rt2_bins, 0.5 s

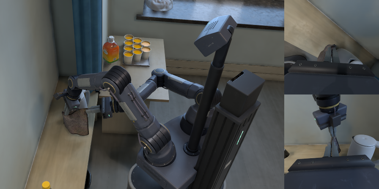R 457 269 232, 63 75 -21, 77 -64 0, 2. L 536 350 213, 23 20 -95, 95 -26 18, 3. Camera -473 954 1403, 48 -56 -67, -71 -70 9

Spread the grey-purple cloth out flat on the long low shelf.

0 128 128 128 128 128 128 255 128 128 128 128 128 128 254
